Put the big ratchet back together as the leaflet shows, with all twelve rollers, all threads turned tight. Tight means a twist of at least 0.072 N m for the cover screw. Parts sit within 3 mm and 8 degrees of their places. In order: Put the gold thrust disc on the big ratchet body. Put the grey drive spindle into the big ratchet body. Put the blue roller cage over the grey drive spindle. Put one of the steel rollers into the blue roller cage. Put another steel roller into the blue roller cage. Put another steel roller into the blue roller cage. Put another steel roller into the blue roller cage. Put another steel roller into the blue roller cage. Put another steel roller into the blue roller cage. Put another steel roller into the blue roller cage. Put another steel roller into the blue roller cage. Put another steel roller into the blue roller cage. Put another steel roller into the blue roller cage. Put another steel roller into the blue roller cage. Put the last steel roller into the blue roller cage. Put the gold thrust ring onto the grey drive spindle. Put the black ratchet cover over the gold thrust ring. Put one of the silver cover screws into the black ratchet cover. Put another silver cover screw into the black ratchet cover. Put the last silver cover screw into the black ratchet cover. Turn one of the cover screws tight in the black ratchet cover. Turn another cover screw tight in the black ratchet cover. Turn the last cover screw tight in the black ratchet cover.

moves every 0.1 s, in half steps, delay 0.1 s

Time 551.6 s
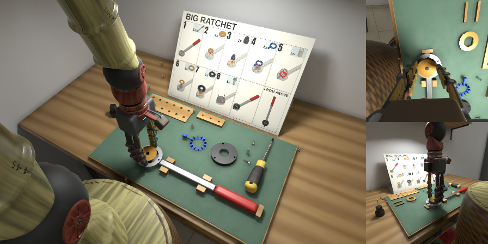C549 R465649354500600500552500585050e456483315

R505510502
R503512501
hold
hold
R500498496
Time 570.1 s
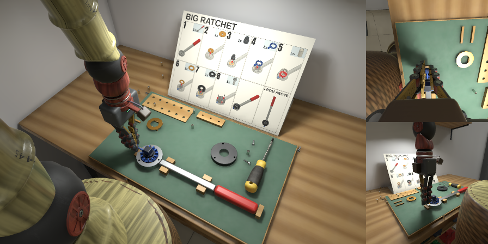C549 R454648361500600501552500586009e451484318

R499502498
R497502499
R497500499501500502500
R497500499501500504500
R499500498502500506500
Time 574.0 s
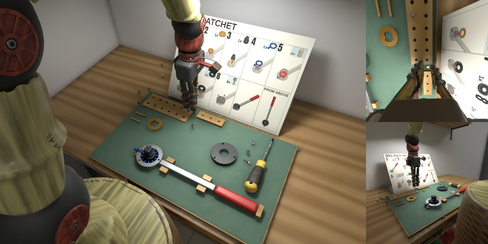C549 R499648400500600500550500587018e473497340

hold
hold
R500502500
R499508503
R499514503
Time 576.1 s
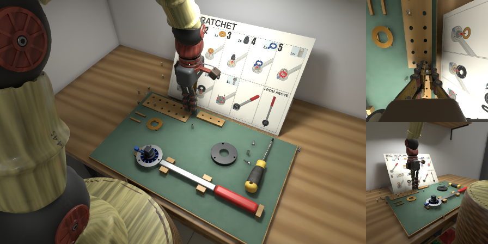C549 R499653401500600500550500587007e474500343

hold
hold
R489482483500490500500
R477464464500478500500
R457454435502460499500
R443458411501446502500
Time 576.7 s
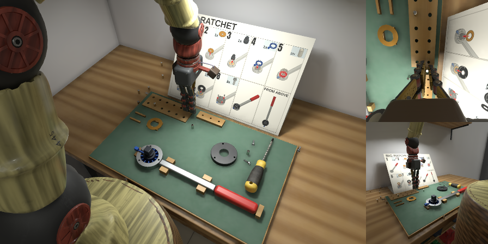C549 R497650398500600500544500590006e472497340

R433462395499436503500
R431462396498432501500
R431464396498430501500
R431462396498430501500
R430462394497432503500
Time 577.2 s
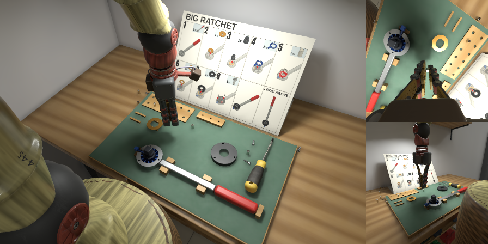C549 R481641375501600501492499600006e461484320

R431464396496432501500
R439474406496436501500
R449488421499444503500
R467518449499466503500
R483544474499486503500
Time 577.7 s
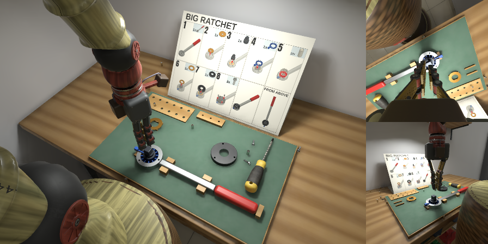C549 R465634351501600501441500580006e451477297

R496556491
R501548497
R500526496
hold
R500496496
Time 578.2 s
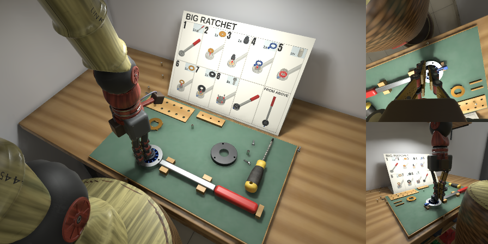C549 R463646348500600499436500577006e453481306

hold
hold
hold
hold
R501500497
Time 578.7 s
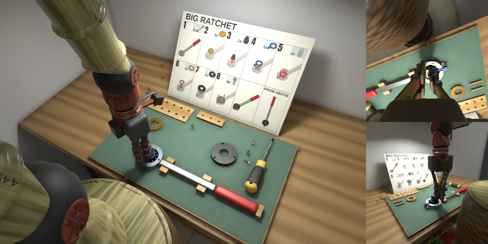C549 R463646348500600500436500577006e453481306

R500502496
R501504497
R502506499
R503506501
R503506501
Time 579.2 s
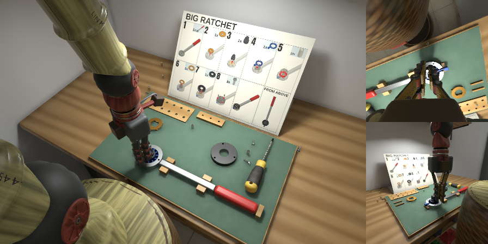C549 R463647348500600500436500577006e454482308

R503504501
R501504497
R501506497
R500506496
R500504496
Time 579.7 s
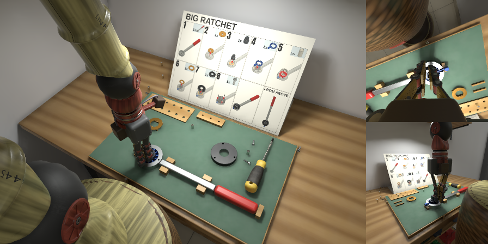C549 R463649348500600500436500577006e454483310

hold
hold
R500494496
R500486494
R500486496
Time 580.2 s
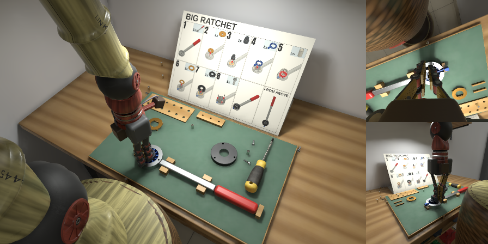C549 R463649348500600500436500577006e454483310

hold
hold
hold
hold
R499496498
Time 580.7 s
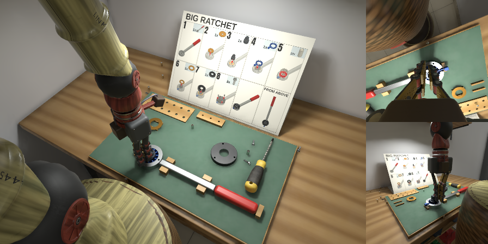C549 R463647348500600500436500577006e454482308

R497496499
R497498499
R500500500
R502504499
R502506499
R501506497
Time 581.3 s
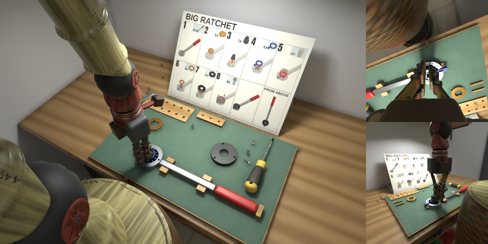C549 R463648348500600500436500577006e454483309

R500506496
hold
hold
hold
R500496496500500500511
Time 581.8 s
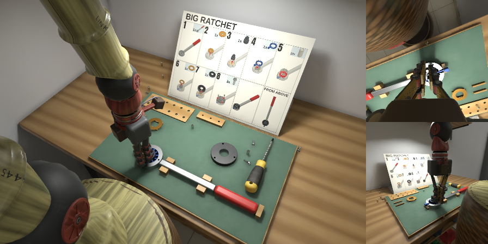C549 R463650348500600500436500577006e454484311

hold
R499498498
hold
hold
hold
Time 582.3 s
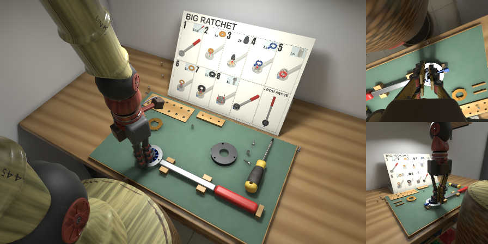C549 R463650348500600500436500577013e454484311

R501494497
R501476497
R501454497
R502424499
R509408505500502500500
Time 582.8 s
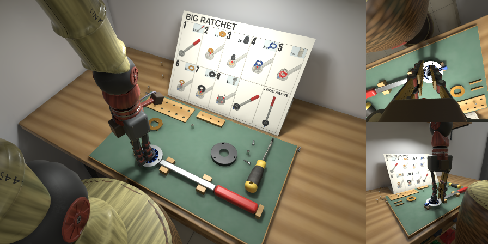C549 R463644348500600500436500577017e453481306

R533430530500512500500
R562472557498526501500
R579512579498534501500
R583530585497536499500
R584536581499536498500
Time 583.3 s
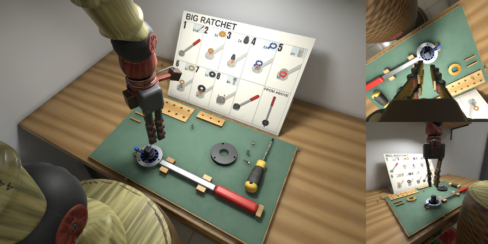C549 R474635360499600500450500587017e455478303

R582534577501536497500
R581532573503536497500
R575532569503534497500
R556534553501524497500
R534534532502514499500
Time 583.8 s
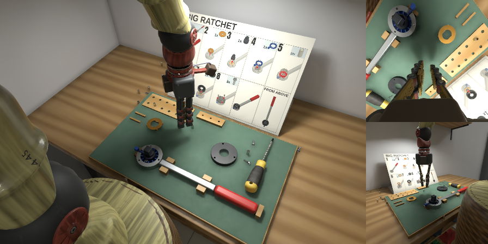C549 R494644379499600499478501598017e468488325

R513520512
R504506500
hold
hold
hold
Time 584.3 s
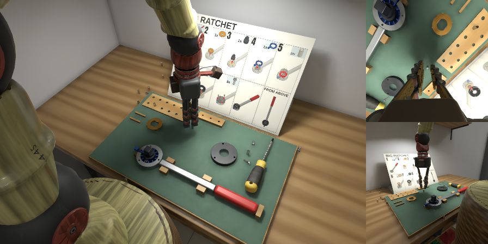C549 R497648382500600500482500598017e472492330

hold
hold
R502502499502502499500
R504506499
R504512499
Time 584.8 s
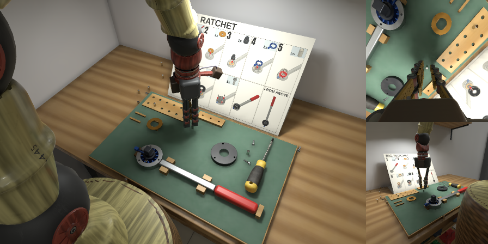C549 R497649383500600500482500598017e472492330

R504514499
R501516497
R499514498
R499508496
hold
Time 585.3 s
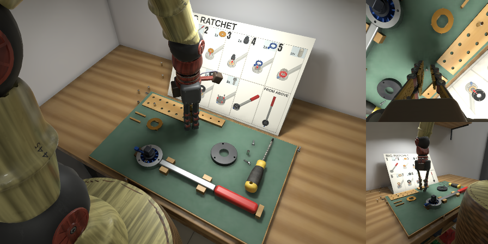C549 R497653383500600500483500598017e473494333

hold
R501498497500500500483
R501498497
hold
hold
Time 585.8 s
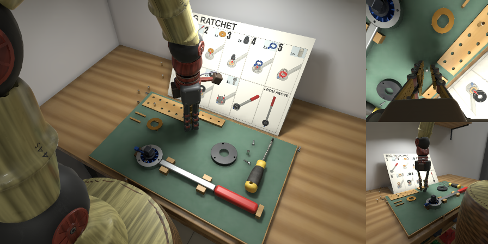C549 R497653383500600500482500598017e473495333

hold
hold
hold
hold
hold
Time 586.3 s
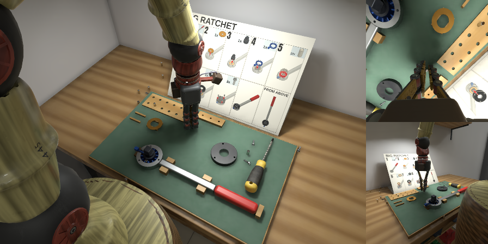C549 R497653383500600500482500598007e473495333

hold
hold
hold
R489480487
R473462474
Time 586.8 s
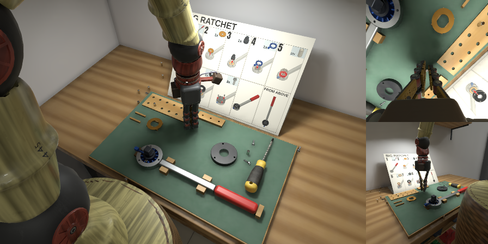C549 R497653383500600500482500598006e473495333

R446450450
R425452431
R413454421
R411454421
R411452421
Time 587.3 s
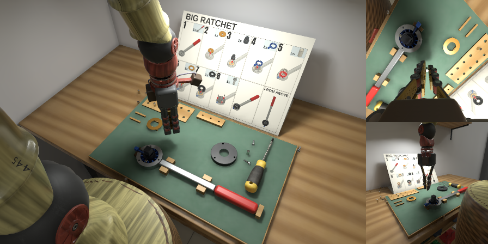C549 R481642368501600501483499598006e463485319

R413456423
R422466428
R433484439
R456514459
R479542480
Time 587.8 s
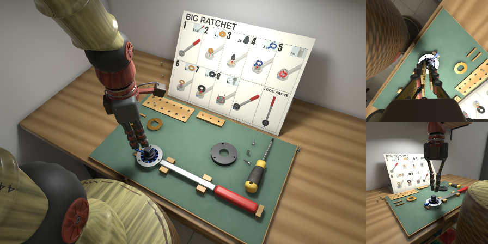C549 R461635351501600501483499598006e451477298

R495554493
R501548497
R501526497500500500500
hold
R499496496
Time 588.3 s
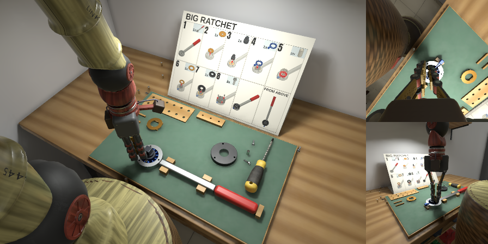C549 R460646350500600499482501598006e452482308

hold
hold
hold
hold
R501498497
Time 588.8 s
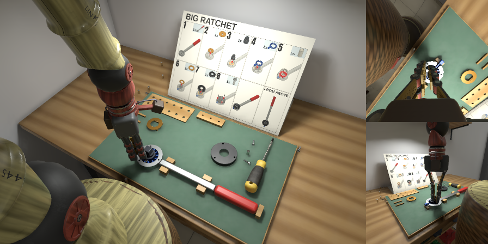C549 R460646350500600499482500598006e452482308

R501502497
R503506497
R504508499
R504506499
R503504501
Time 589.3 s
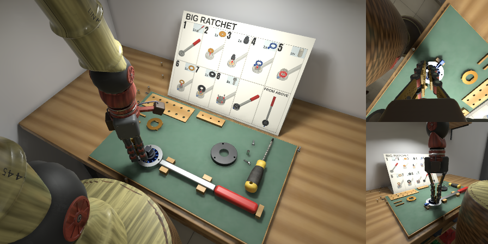C549 R460647350500600500482500598006e453482309

R502504499
R501504497
R501506497
R501506497
R499504498
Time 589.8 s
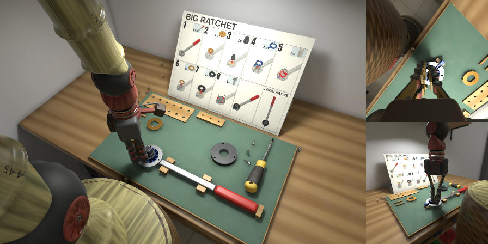C549 R460649351500600499482501598006e453483311

hold
hold
hold
R500498496500500500511
hold
hold
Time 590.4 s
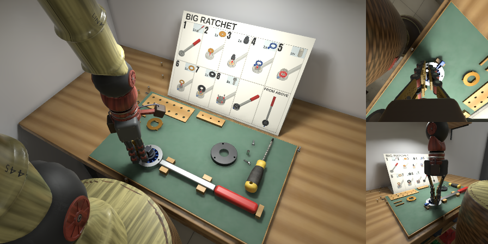C549 R460650351500600500482500598006e453484312

R501496497
hold
hold
R501486497
R501466497
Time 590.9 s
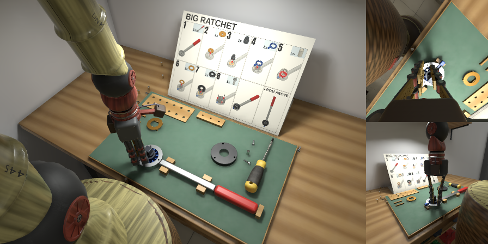C549 R460650350500600499482501598017e453484312

R498442507
R494426524
R490438556
R487474591
R483508614
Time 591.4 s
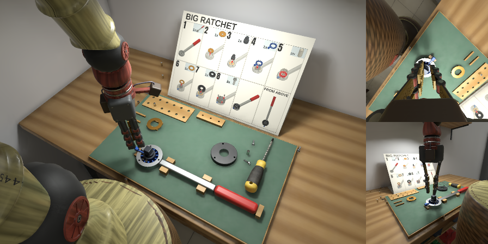C549 R459636358500600500482500598017e451478302

R480520624
R480518622
R480516618
R479516616
R478518618
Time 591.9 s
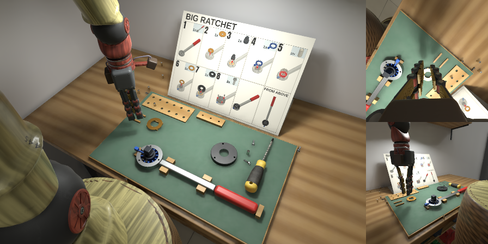C549 R454641389500600498482502598017e450486326

R479520620
R481520621
R481518620
R481516615
R484520595
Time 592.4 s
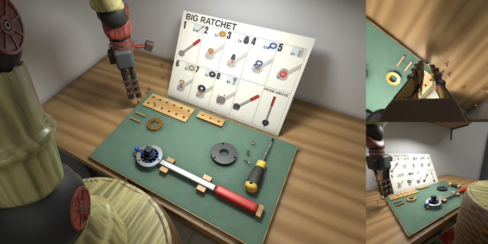C549 R448647419500600498482502598017e448498347

R489526565
R494522533
R498510512
hold
hold
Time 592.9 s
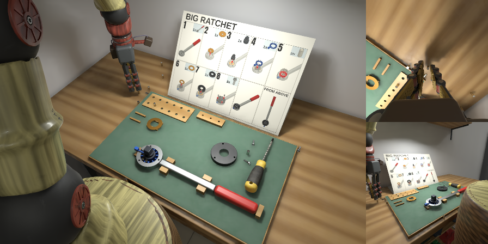C549 R446652431500600499482501598017e447507358

R504502499504500500500
R505508502
R503512501
R500512500
R499514496
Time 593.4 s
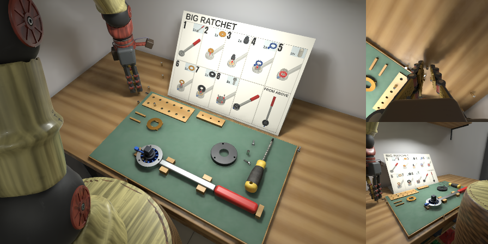C549 R446654432500600501482499598017e447508359

R501512497
R501506497
hold
hold
R500496496500500500483
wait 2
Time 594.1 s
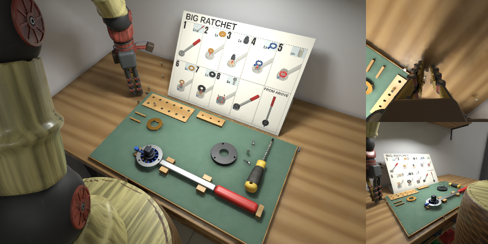C549 R446656432500600501482499598017e447510360

hold
hold
hold
hold
hold
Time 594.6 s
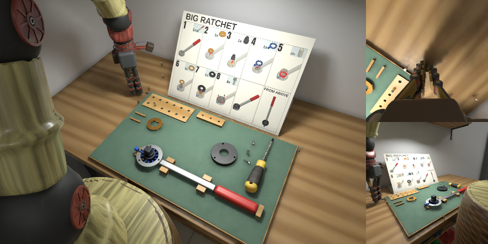C549 R446656432500600501482499598008e447510360

hold
hold
hold
hold
R503474490
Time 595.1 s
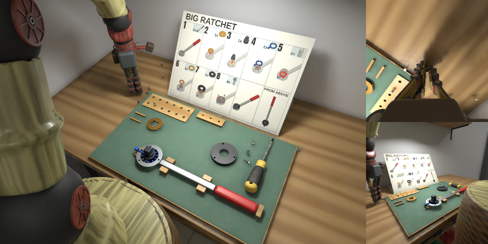C549 R446656432500600501482499598006e447510360

R504454477500504500500
R509446442502510499500
R515458403500518500500
R517468381500522500500
R518472377498524501500
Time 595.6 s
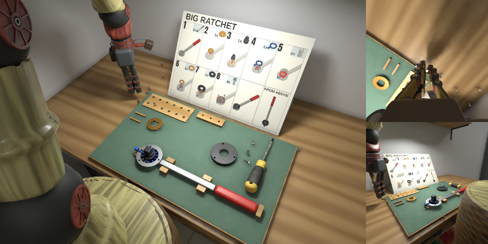C549 R448648422500600502489498599006e448501350

R518476377496524500500
R520476378496524500500
R520474378497524499500
R520474376498524501500
R519474374498524501500
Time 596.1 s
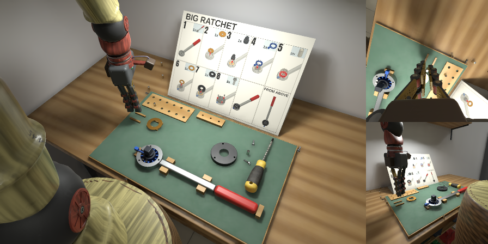C549 R453642392500600501509499600006e450488329

R520474376496524501500
R519476379496522500500
R518482388496522500500
R514502411497516499500
R508524439497512499500
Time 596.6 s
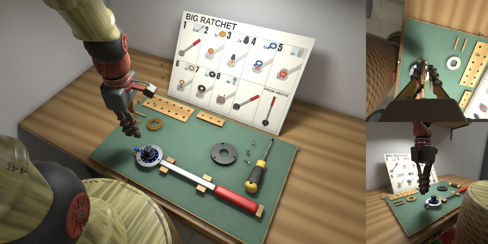C549 R457637362500600501529499596006e451480306

R505540470
R502542488
R501526497
R500508496
hold
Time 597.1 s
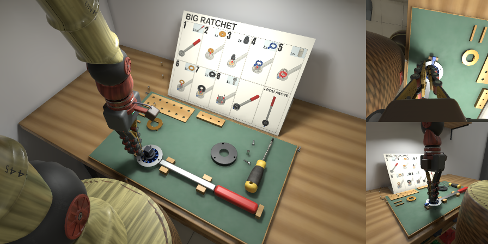C549 R458646354500600499534501594006e452482310

hold
hold
hold
hold
hold
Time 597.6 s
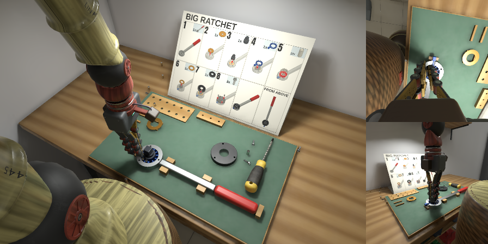C549 R458645354500600500534500594006e452482309

R500498496
R500502496
R499506498
R502508499
R504506499
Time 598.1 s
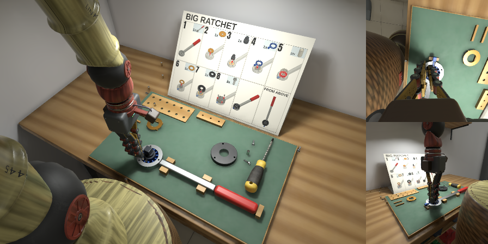C549 R458647354500600500534500594006e452483310

R506504498
R504502499
R502504499
R501506497
R501508497
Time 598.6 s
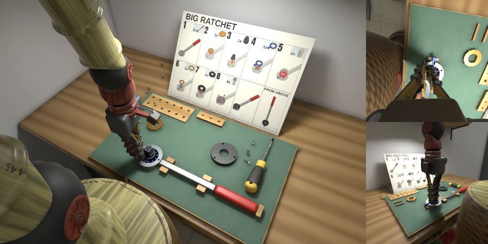C549 R459648354500600500534500594006e452484312

hold
hold
hold
R499494496
R499486496
R499486496
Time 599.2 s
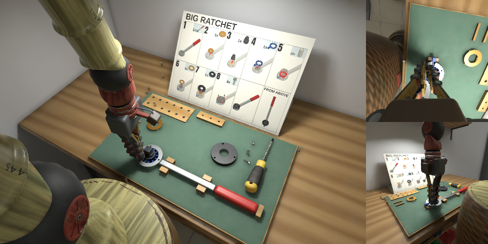C549 R459649354500600500534500594006e452484313

R500490496
hold
hold
hold
R501498502
hold
